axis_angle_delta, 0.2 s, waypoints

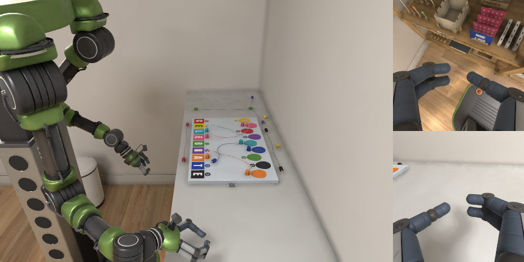R 501 -317 948, 92 17 -35, 20 -98 6, 25, tips 0 -22 129, 12 20 131, -12 21 130. L 213 251 784, 46 43 -78, 40 -88 -25, 25, tips 0 22 129, 12 -20 130, -12 -21 130. Base. Camera 504 -871 1629, -4 87 -50, 100 3 -3

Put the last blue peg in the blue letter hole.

right position: 0.1 1.5 0.4; rotation: -0.38 0.76 0.53 1.9; gripper: 2.5; thumb: 0.0 0.0 0.0; index: 0.0 0.0 0.0; middle: 0.0 0.0 0.0
left position: 0.0 0.3 -0.1; rotation: -0.96 0.08 -0.25 0.2; gripper: 2.5; thumb: 0.0 0.0 0.0; middle: 0.0 0.0 0.0
base: 0.0 0.0 0.0
